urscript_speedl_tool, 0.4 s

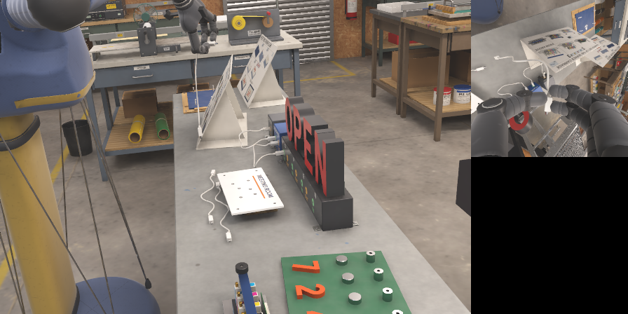R -106 268 1651, 28 78 55, 28 -62 73, 3, tips 0 -15 159, 15 8 160, -15 12 160. Base. Camera 673, -3 37 93, 100 8 0

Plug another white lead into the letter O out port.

speedl(in_tool([0.016, -0.070, 0.086, 0.05, 0.04, 0.39]), a=5)
rq_move(255)
set_thumb([0.000, -0.010, 0.005])
set_index([0.000, 0.009, 0.003])
set_middle([0.000, 0.007, 0.005])
set_base([0.000, 0.000, 0.000])
